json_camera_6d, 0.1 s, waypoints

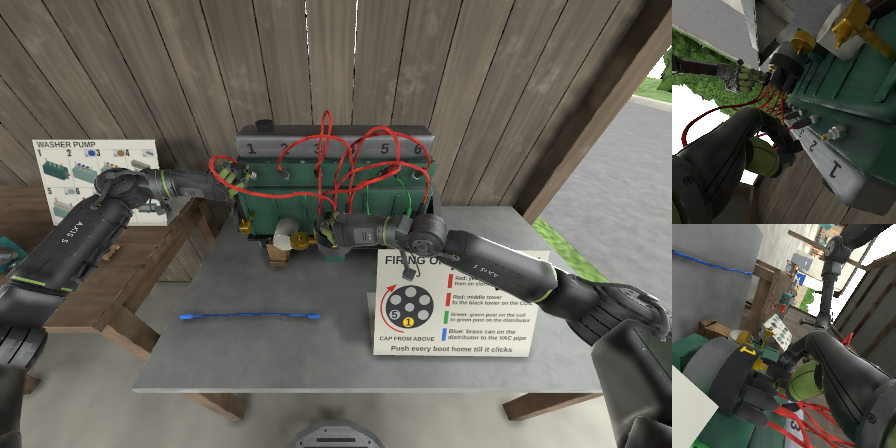R -1 -1 560, -40 -34 85, -91 29 -31, 13, tips 15 32 125, 22 60 126, 5 60 125, -10 43 56, -22 42 51. L -239 -138 552, 51 -70 50, -81 -58 1, 12, tips 16 -33 124, 24 -60 125, 5 -61 126, -10 -43 56, -22 -42 51. Base. Head 0 41. Camera 678, 0 -75 -66
{"right": {"position": [-0.001, -0.001, 0.560], "rotation": [0.139, 0.898, 0.419, -0.906, 0.286, -0.313], "gripper": 0.013, "thumb": [0.015, 0.032, 0.125], "index": [0.022, 0.060, 0.126], "middle": [0.005, 0.060, 0.125], "ring": [-0.010, 0.043, 0.056], "little": [-0.022, 0.042, 0.051]}, "left": {"position": [-0.239, -0.138, 0.552], "rotation": [-0.284, 0.412, 0.866, -0.812, -0.583, 0.011], "gripper": 0.012, "thumb": [0.016, -0.033, 0.124], "index": [0.024, -0.060, 0.125], "middle": [0.005, -0.061, 0.126], "ring": [-0.010, -0.043, 0.056], "little": [-0.022, -0.042, 0.051]}, "base": [0.000, 0.000, 0.000], "head": [0.000, 0.720]}

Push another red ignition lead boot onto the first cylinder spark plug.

{"right": {"position": [-0.002, 0.003, 0.563], "rotation": [0.139, 0.898, 0.417, -0.906, 0.285, -0.313], "gripper": 0.000, "thumb": [0.018, 0.062, 0.112], "index": [0.021, 0.043, 0.119], "middle": [0.005, 0.046, 0.119], "ring": [-0.011, 0.043, 0.056], "little": [-0.022, 0.041, 0.051]}, "left": {"position": [-0.239, -0.138, 0.552], "rotation": [-0.283, 0.410, 0.867, -0.814, -0.581, 0.009], "gripper": 0.000, "thumb": [0.019, -0.063, 0.111], "index": [0.022, -0.046, 0.119], "middle": [0.005, -0.043, 0.117], "ring": [-0.010, -0.043, 0.056], "little": [-0.021, -0.042, 0.051]}, "base": [0.000, 0.001, 0.000], "head": [0.000, 0.726]}
